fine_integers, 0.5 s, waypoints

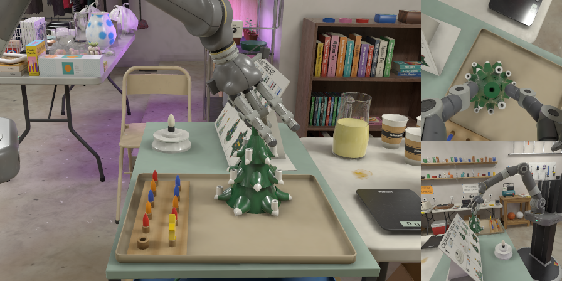R 690 -249 208, 45 -2 -89, 4 -100 4, 41, tips 0 -34 176, 30 125 157, 0 31 178, -30 125 156. Base. Camera 193 -1164 555, 36 86 -36, 93 -38 2
69037,-24916,20793,30269,696,7195,4127,0,-3356,17570,3034,12460,15704,0,3101,17766,-3034,12503,15647,0,0,0

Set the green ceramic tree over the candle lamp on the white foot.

68941,-24889,20060,30255,691,7215,4128,0,-3352,17578,3034,12401,15728,0,3106,17760,-3034,12507,15642,7,0,4
